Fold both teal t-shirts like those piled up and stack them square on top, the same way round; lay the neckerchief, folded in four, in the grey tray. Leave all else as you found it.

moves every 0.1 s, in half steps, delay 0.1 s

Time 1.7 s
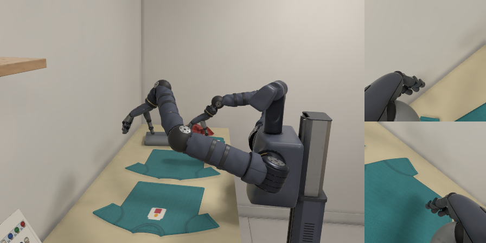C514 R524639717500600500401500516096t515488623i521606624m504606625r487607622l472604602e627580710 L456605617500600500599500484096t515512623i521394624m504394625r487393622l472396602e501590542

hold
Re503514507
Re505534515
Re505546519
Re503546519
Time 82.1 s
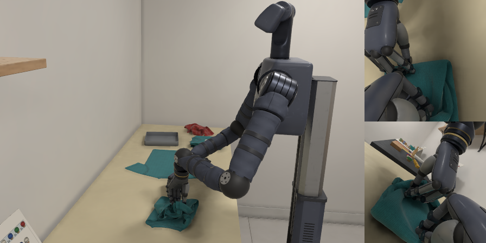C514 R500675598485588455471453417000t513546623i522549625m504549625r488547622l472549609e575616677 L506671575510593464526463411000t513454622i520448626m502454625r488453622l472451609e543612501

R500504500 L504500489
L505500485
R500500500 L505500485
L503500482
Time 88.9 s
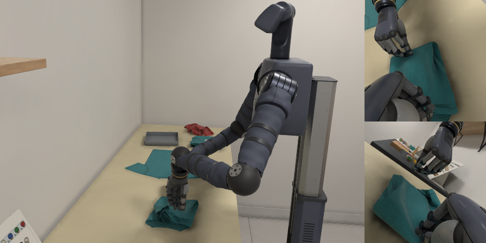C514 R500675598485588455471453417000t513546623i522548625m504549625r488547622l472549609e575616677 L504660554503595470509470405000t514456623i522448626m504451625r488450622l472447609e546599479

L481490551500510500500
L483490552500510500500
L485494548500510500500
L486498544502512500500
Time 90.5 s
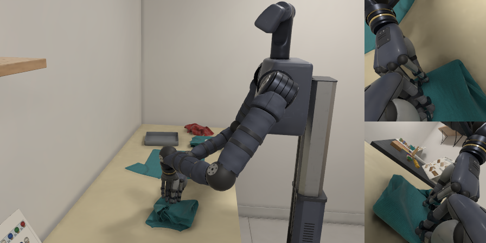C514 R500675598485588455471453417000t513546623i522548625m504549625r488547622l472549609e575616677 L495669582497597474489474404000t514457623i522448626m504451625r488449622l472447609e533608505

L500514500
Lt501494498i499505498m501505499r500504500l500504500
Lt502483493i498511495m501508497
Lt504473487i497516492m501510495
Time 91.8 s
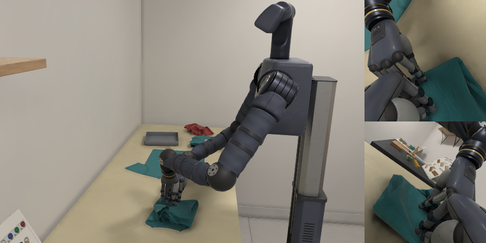C514 R500675598485588455471453417000t513546623i522548625m504549625r488547622l472549609e575616677 L495672582497597474489474404000t516448620i525452625m506453625r488453622l472451609e534609506

Li496515493
hold
hold
hold
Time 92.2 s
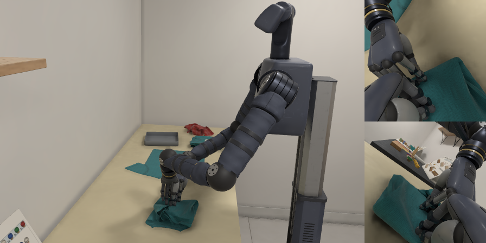C514 R500675598485588455471453417000t513546623i522548625m504549625r488547622l472549609e575616677 L495672582497597474489474404000t516447620i523451625m506454625r488453622l472451609e534609506

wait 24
L495500491498500502500
L491502484494502501500
L489502480492502501500
L489500482492502501500
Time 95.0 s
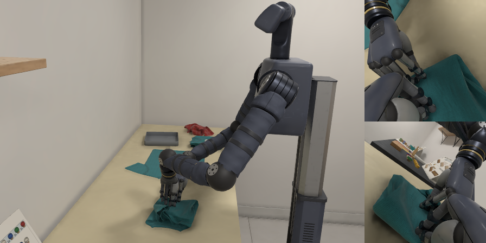C514 R500675598485588455471453417000t513546623i522548625m504549625r488547622l472549609e575616677 L494672580496596472488472405000t516447620i524451625m506454625r488453622l472451609e533608506

L489500482494502501500
L489502482494502501500
L489502480492502501500
L489500482492502501500
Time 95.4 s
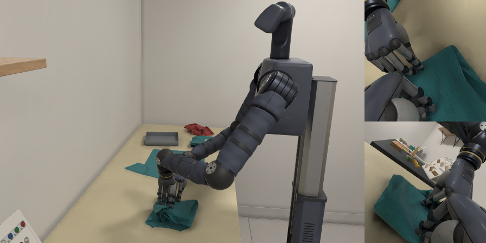C514 R500675598485588455471453417000t513546623i522548625m504549625r488547622l472549609e575616677 L491672576495594468487467406000t516447620i524451625m506454625r488453622l472451609e532607505

L489500482494502501500
L487502481
L487502481498502500500
L487500483500502500500
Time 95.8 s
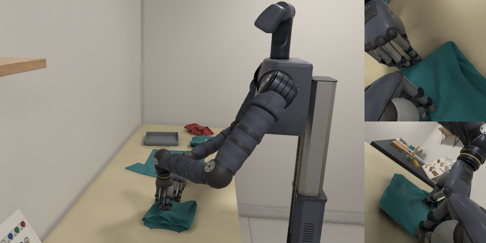C514 R499675598485588455471453417000t513546623i522548625m504549625r488547622l472549609e575616677 L489672572494593463486463408000t516447620i524451625m506454625r488453622l472451609e531606505

L487500483
L487500483500502500500
L487502483
Rt502501500i499500499m500501499r500503500l500504500 L485502481500502500500
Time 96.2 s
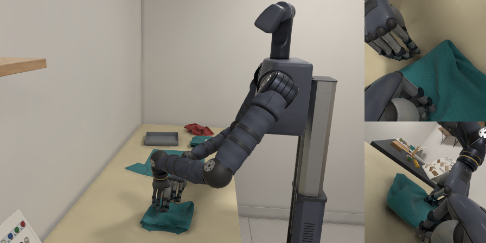C514 R500675598485588455471453417000t513546623i522548625m504549625r488547622l472549609e575616677 L486672568494593463485463408000t516447620i524451625m506454625r488453622l472451609e530605504

Ri499500500m500501500 L485502481
Rt502506498i499496498m500499499r500503500 L487500483500502500500
Rt501505498i500495498m500499500 L489500484
Rt501500499i500498499m501500500 L489502482
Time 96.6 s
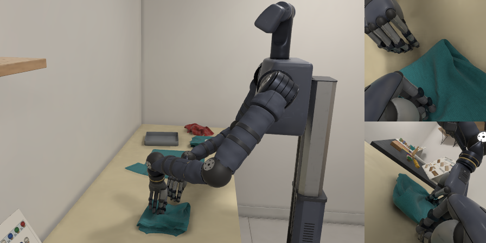C514 R500675598485588455471453417000t514545623i522552626m503550625r488550622l472553609e575616677 L483673564493593463483463409000t516447620i524451625m506454625r488453622l472451609e529604502

Rm501500500 L487502481
L487502480502500500500
L489502480
Rm499500500 L489502480502500500500
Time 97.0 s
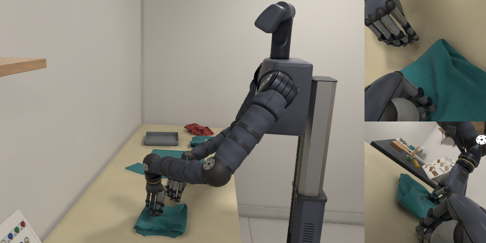C514 R500675598485588455471453417000t514543623i522552626m504550625r488551622l472553609e575616677 L480673560493593464483463408000t516447620i524451625m506454625r488453622l472451609e529603501

L489502482
Rm500499500 L489502482502500498500
L489502480
L489498480504500501500
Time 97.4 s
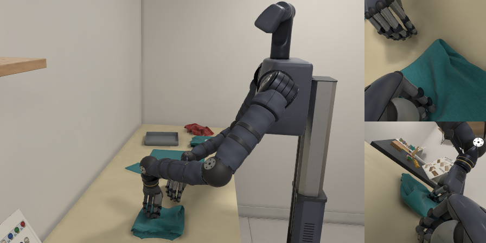C514 R500675598485588455471453417000t514543623i522552626m503550625r488551622l472553609e575616677 L477673556493594465483465408000t516447620i524451625m506454625r488453622l472451609e529602499

L491482482508500499500
L495466483511500498500
L496456479513500498500
L495452471515500497500
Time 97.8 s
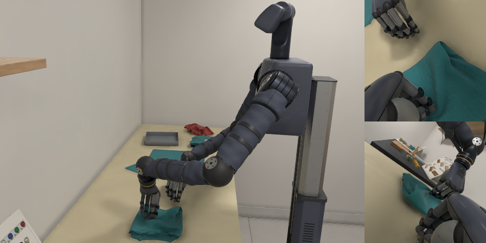C514 R499675598485588455471453417000t514543623i522552626m504550625r488551622l472553609e575616677 L475670552494595470483470406000t516447620i524451625m506454625r488453622l472451609e530600495

L497454461517498497500
L498458451517498497500
L500462443515498497500
L501468439513496496500t501496498i496507497m499500498r500496500l500497500
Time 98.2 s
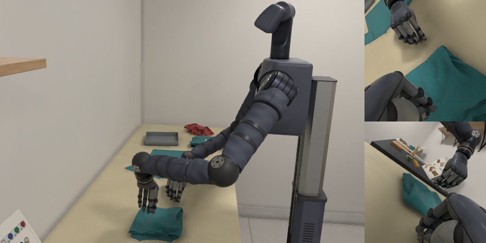C514 R499675598485588455471453417000t514543623i522552626m504550625r488551622l472553609e575616677 L475660545496598482483482403000t516447620i524451625m506454625r488453622l472451609e533596486

L502478443513496498500t499500499i497505498m498498499l501496500
L502486452511498498500t499504500i499503499m498498500
L501492470t499509501i500501500m498497501
Lm499497502
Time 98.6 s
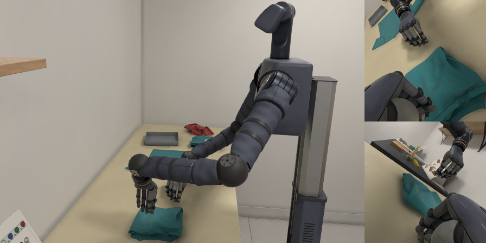C514 R500675598485588455471453417000t514543623i522552626m504550625r488551622l472553609e575616677 L475655533498600491485491402000t514447620i523450625m504453624r488450622l473447609e537592478

Lt499508501i500499500
Lt498507501
R500498500t500501500 L500500502t498507502i502497501m499496502
R501490496504498499500t500494501i501505501m500506500r499507501l499506501 L498502514t498514502i503491502m498491503r499493501l498494501
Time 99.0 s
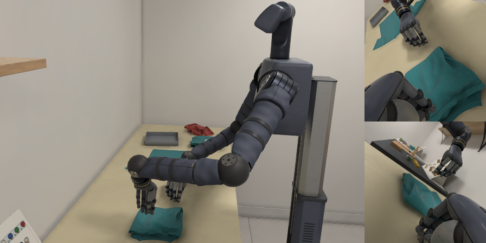C514 R499675598485588455471453417000t514543623i522552626m504550625r488551622l472553609e575616677 L475654532498600492485492402000t514451619i523451625m503454624r488449622l473447609e538592478

R501482492507498497500t500482501i501514502m499521503r499517501l499515501 L493502529t497526503i503480504m499477504r499483501l498484501
R500476488509496497500t500474501i501526501m500521500r500520500l500523500 L489500541t497533503i503471504m499473503r500480500l499478500
R498474486509494497500t500479500i500519500r501519499 L488500547t499523501i500481501m500479500r501481499l501482499
R499472482511494498500i499513499m501510498l501511499 L487502551t501512501i498488499m501489499l501489499
